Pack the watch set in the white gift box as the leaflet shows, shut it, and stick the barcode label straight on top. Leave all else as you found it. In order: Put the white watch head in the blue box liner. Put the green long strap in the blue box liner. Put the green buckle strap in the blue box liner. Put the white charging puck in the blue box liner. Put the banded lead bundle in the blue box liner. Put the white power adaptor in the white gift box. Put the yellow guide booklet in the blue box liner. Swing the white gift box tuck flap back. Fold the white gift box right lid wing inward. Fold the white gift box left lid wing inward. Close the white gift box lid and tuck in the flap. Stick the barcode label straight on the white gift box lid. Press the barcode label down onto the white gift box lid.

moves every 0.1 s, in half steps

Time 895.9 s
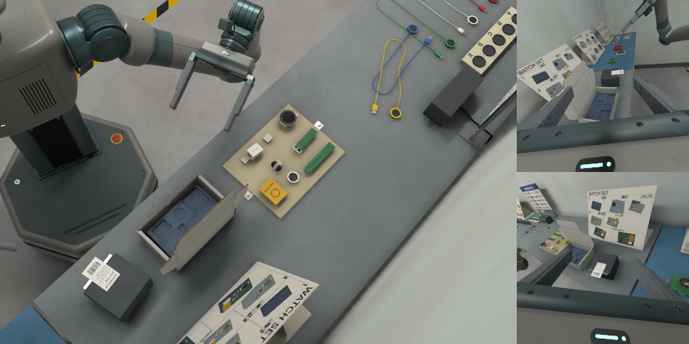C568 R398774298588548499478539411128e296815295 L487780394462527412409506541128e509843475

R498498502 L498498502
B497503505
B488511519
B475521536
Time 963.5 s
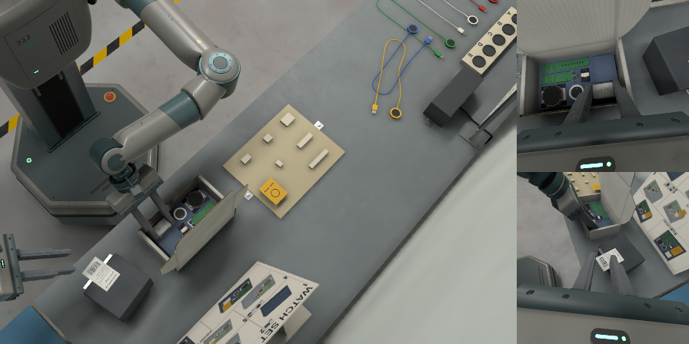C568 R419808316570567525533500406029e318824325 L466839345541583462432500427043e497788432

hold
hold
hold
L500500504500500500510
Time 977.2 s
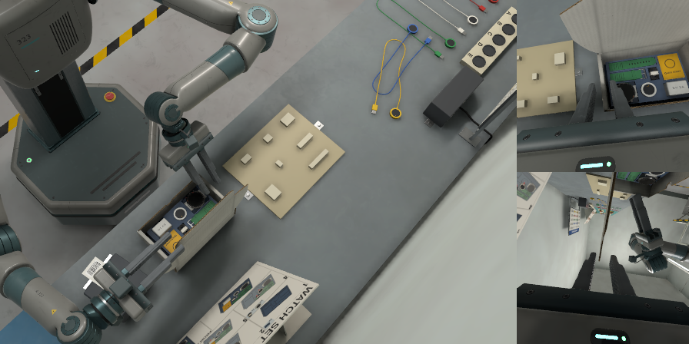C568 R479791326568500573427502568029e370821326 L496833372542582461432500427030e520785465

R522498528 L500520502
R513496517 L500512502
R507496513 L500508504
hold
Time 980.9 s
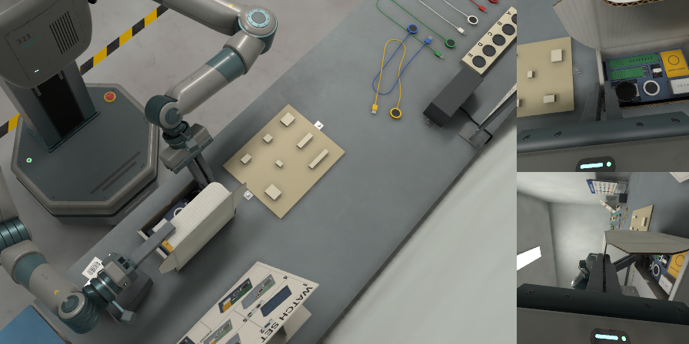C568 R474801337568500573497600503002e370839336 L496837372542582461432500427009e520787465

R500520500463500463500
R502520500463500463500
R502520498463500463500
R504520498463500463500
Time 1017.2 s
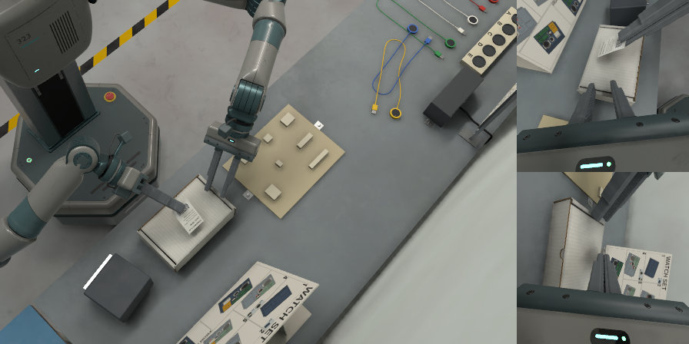C568 R478819353581551471540416463000e364821325 L498828367474574438408500539032e527788492

R498518502502494498500 L486496475500506500500
R496526502502494498500 L479496462500508500500
R496526504 L478496456500510500500
R494526505 L476496456500510500500
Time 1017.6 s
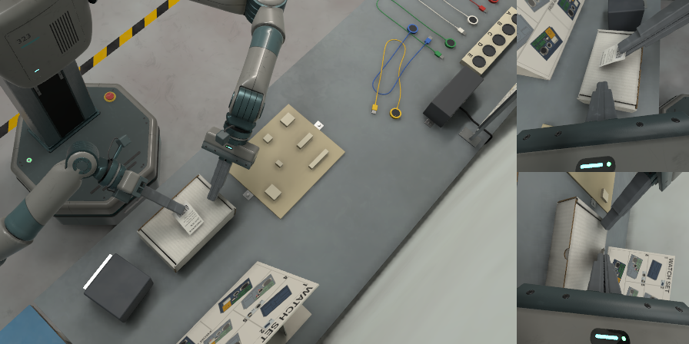C568 R478823353582551474540416463000e360823325 L496828362472574439409500542000e526789486

R493526507 L478494458500510500500
R493522507498500498500 L478496458500508498500
R493522509496500496500 L476496458500508500500
R491522507497500494500 L471498459500506500500
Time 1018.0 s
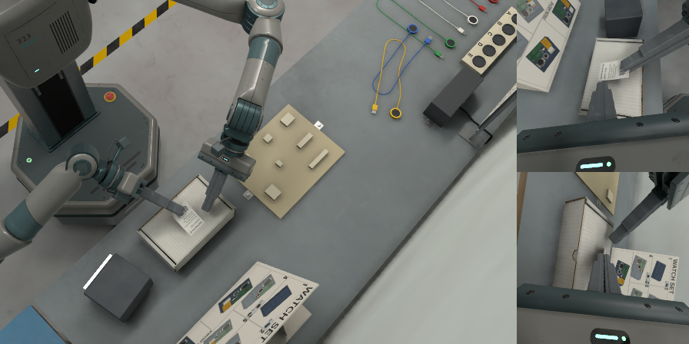C568 R477827354583550474539416464000e358827326 L492828355468575441412500547000e524789478

R491520507495500494500e481518506 L469502463
R494514505 L467504465
R495510506496500496500 L467506467
L470508471
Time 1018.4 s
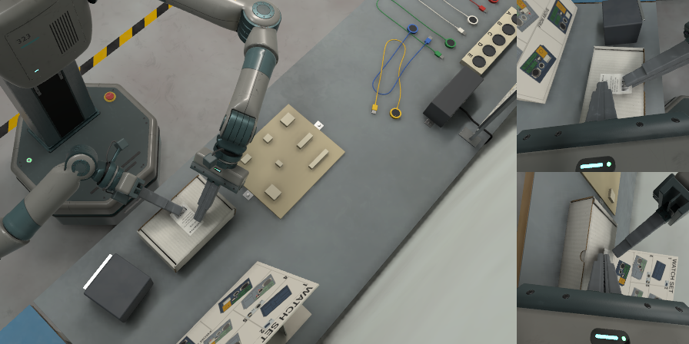C568 R476830354584547473537414465000e356829327 L487828348467575442413500549000e522789471

L478512478
L485516489
L494516495
L496514500
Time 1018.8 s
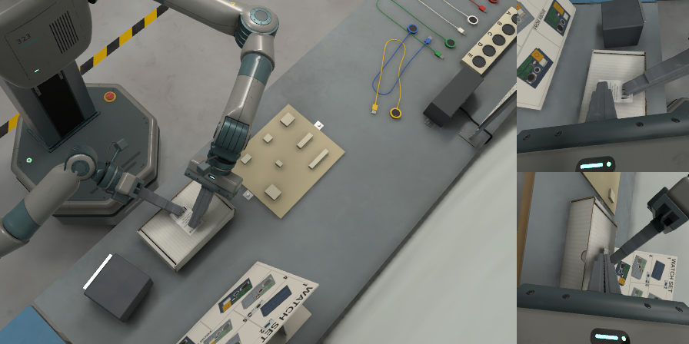C568 R476831354584546472536413466000e355830327 L485831345467575442413500548000e521790468

L498510502
R500498502
hold
hold
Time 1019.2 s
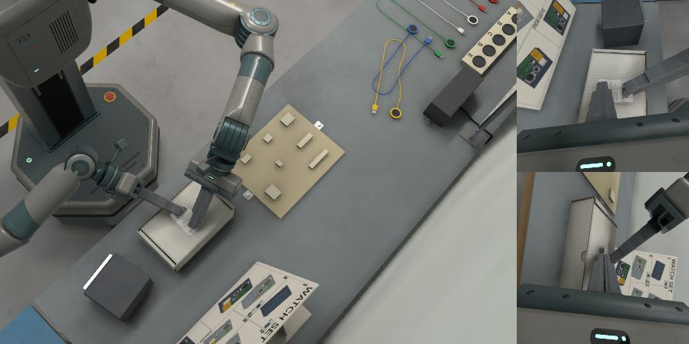C568 R476831354584546472536413466000e355830327 L485832345468574441412500548000e521791468

R500498502500500500513
hold
hold
hold
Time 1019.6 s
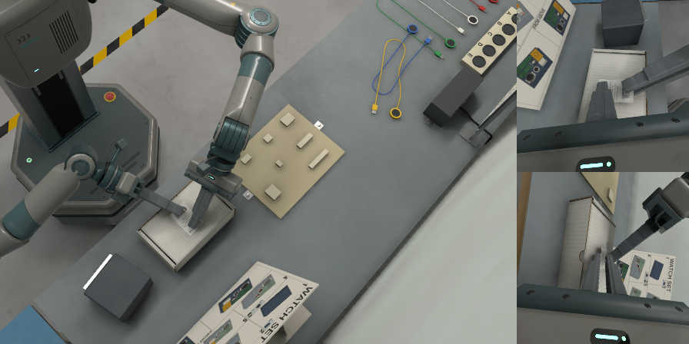C568 R477830354585545472535413466012e356829327 L485832345468574441412500548000e521791468

R497504506
R495500508502500504500
R491496513
R484494519
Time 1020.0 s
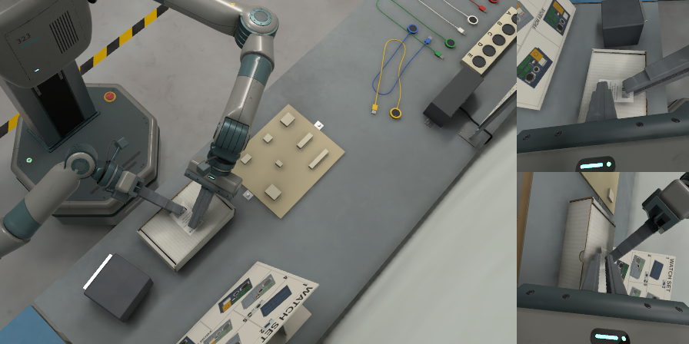C568 R476829355584546471536413466012e356829327 L485832345467574441412500548000e521791468

R478492524504500504500
R478486522505500506500
R489478511505502508500 L500498504
R506476495503504508500 L505486510
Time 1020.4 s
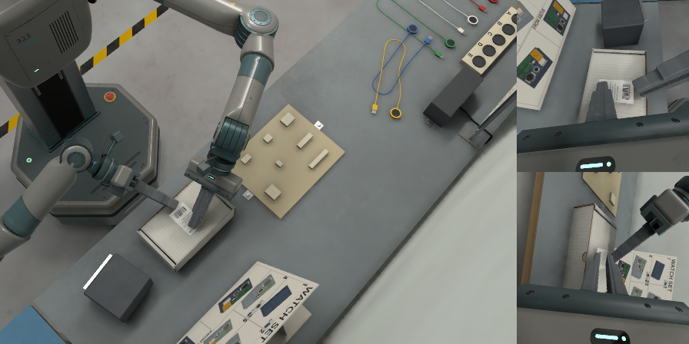C568 R473828358583549472538415464013e358828326 L485832345467574441412500548000e521791468

R522482480 L515480531500496500500
R535488469 L533480559500492500500
R541494461500502502500 L547486582500490500500
R546498460 L556494597500488500500
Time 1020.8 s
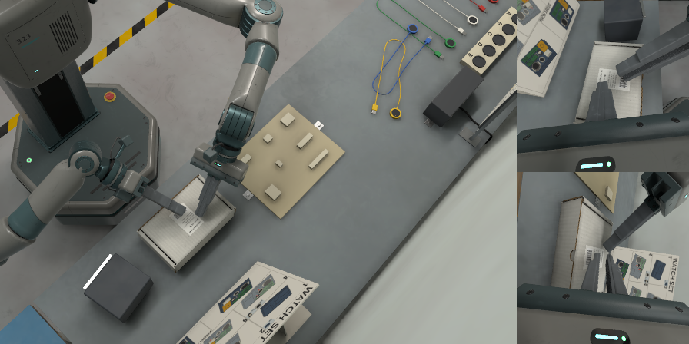C568 R478826353581551472540416463013e362825326 L489829353470574440411500545000e524790476

R546500456 L554500593500488500500
R546502456 L545508578500490500500e519500584
R540504459 L529514555
R531512469 L516522529500496500500
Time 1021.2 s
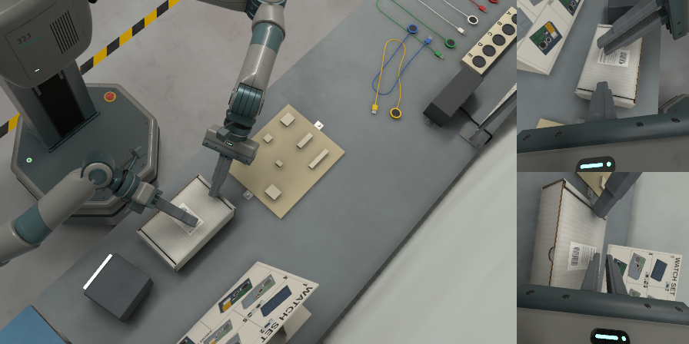C568 R487827345581552471540416463013e364823326 L497831366473574438408500540000e527790491

R520516480 L505520512
R511520489
R500518500 L500510504
R489516511
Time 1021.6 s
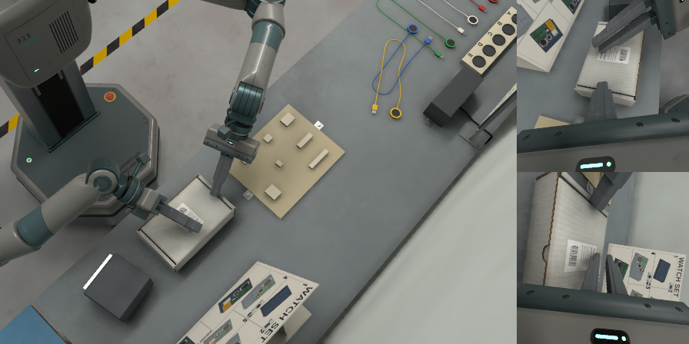C568 R488829343581551471540416463013e364825326 L498832367474573437408500539000e527791493

R478510522
R467510531
R460510539
R458510541 L500510504504500498500
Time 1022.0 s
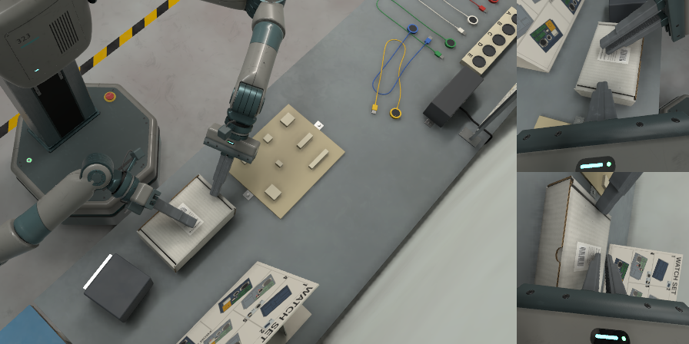C568 R485829346581550470539415464011e362826327 L498832367474573437408500539000e527791493

R458510541
R458510541
R460504541 L500504504
R463494537 L500494504
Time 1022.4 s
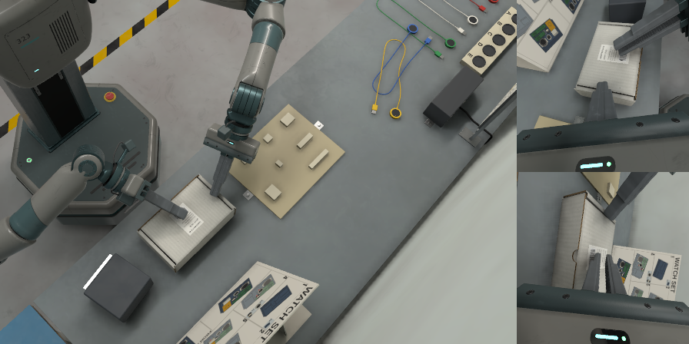C568 R479829352581550470539415464011e360828327 L498832367474574438408500539000e527791493

R469480533 L500484504
R476462526 L498476502
R484456517 L498472500
R489468507
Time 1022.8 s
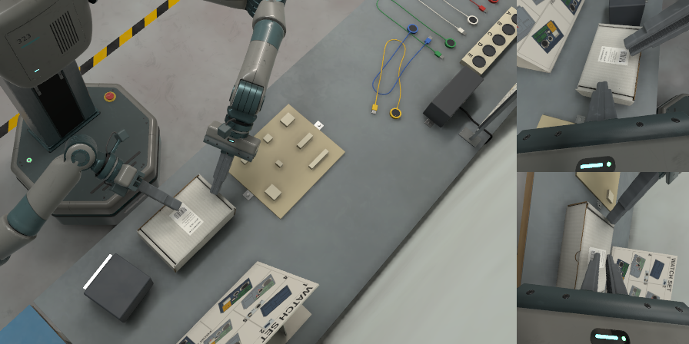C568 R475825356581551471540416463013e362826326 L498829368474574439408500539000e527789492

hold
hold
L498498502
hold
R498494502500500500537 L498496502500500500540
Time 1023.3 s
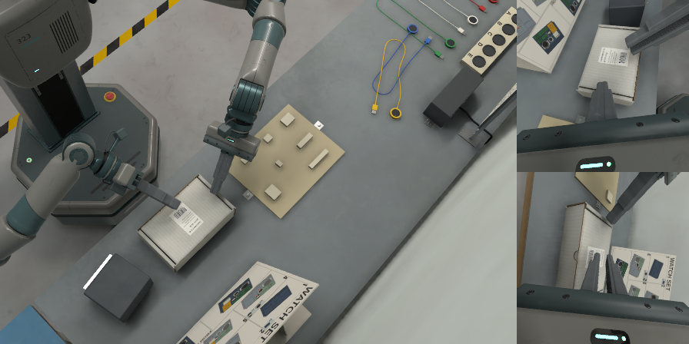C568 R475824356581552471540416463013e362825326 L498828367474575439408500539000e527788492

R494476499502500500500 L498480504500500500540
R487454491504502498500 L497460508500498500540
R462440471512508499500 L498438526498494500514
R436436446520512498500 L498426548498488500500
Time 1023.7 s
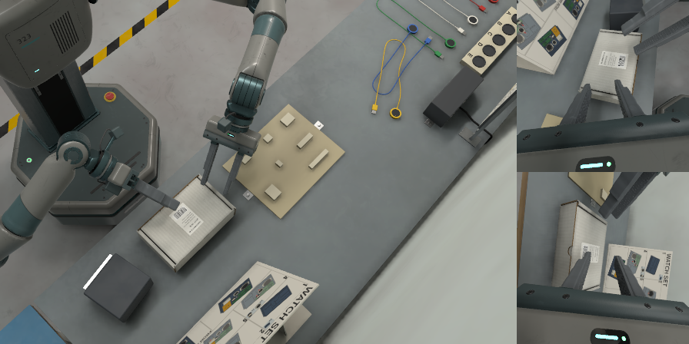C568 R473818355580552471540417461050e362821324 L498823368475574438408500538050e528786493

R414436428528518498500e411450466 L498420570498484500500
R403440419532520499500 L497418582498480500500
R399442415534520499500 L497422586498480500500
R401446417532520497500 L499428584500480502500
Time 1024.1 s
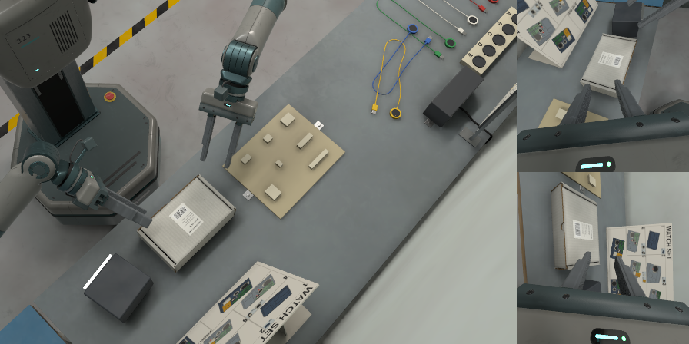C568 R459809342578556472534425443050e346813319 L497811380481573435404501529050e529779505

R410450424530518497500 L500440572500484502500
R423458435526516498500 L499452556500488502500
R444468453518512500500 L499468538500492500500
R463478469512508499500 L498478526500494500500
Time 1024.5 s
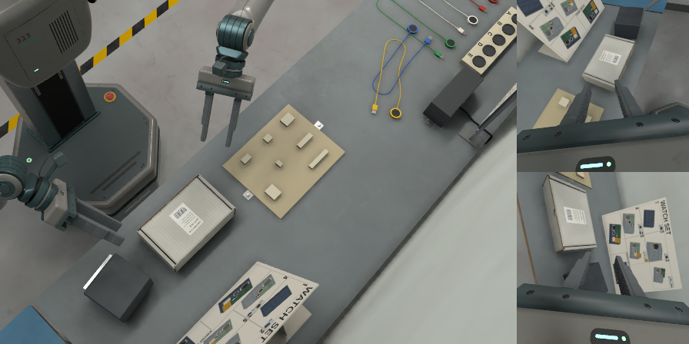C568 R446802331576559474527434430050e330807317 L497802390486573433402500521050e529775514

R477488482 L499488516
R487492491504502500500 L499492510
hold
L498496504
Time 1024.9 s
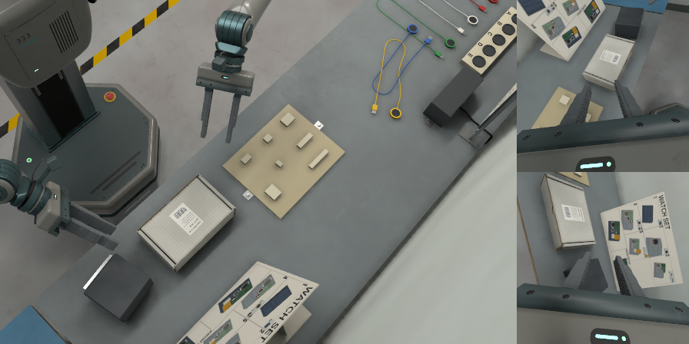C568 R443800328576560475526437427050e327806317 L497801392487573433402500519050e528774516

R498498502
hold
hold
hold
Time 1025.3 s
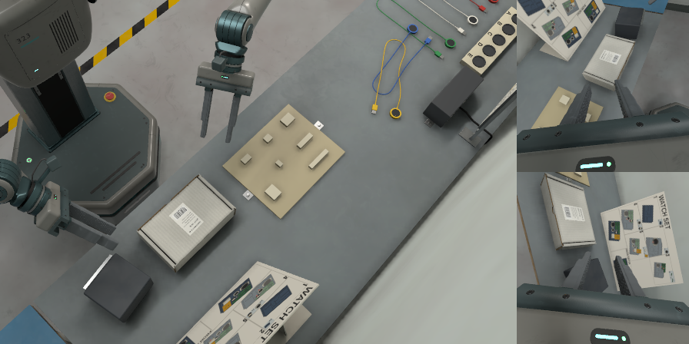C568 R443800328576560475526437427050e327806317 L497801392487573433402500519050e528774516

hold
hold
hold
hold
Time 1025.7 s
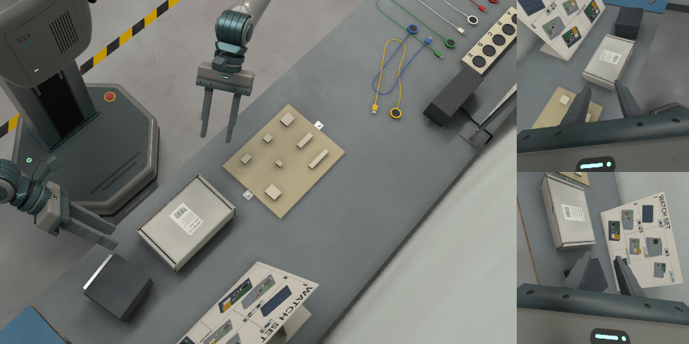C568 R443800328576560475526437427050e327806317 L497801392487573433402500519050e528774516

done
